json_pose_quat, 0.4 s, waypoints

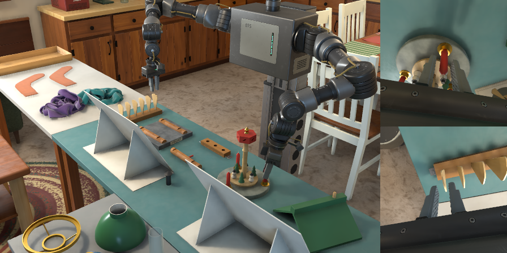R 419 -413 142, 0 0 -100, 100 -3 0, 20. L 505 384 70, 13 -17 -98, 78 62 0, 28. Base. Camera 1530 1144 912, -58 -67 -46, -75 66 -1
{"right": {"position": [0.419, -0.413, 0.142], "rotation": [0.001, -0.717, -0.698, 0.000], "gripper": 0.020}, "left": {"position": [0.505, 0.384, 0.070], "rotation": [0.097, 0.432, 0.895, -0.046], "gripper": 0.028}, "base": [0.000, 0.000, 0.000]}

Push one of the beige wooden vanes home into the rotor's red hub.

{"right": {"position": [0.418, -0.413, 0.139]}, "left": {"position": [0.497, 0.393, 0.141], "rotation": [0.082, 0.380, 0.920, -0.042], "gripper": 0.036}}
